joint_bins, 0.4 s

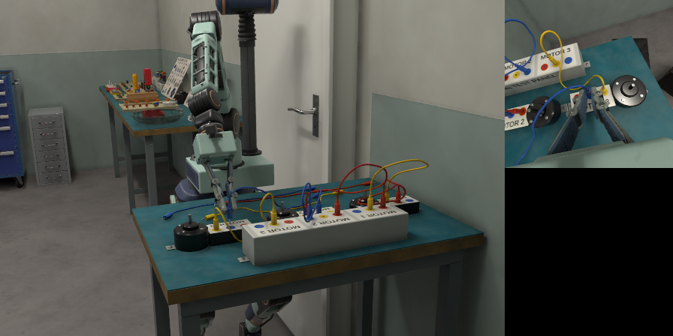R joints 31 21 13 108 28 18 -46, 627 -154 908, 61 1 -79, 3 -100 0, 11. Torso joints 219. Base. Camera 1827 -480 1333, -92 30 -26, 32 95 -2

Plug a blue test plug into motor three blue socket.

129 128 129 128 129 127 127 0 128 128 128 128
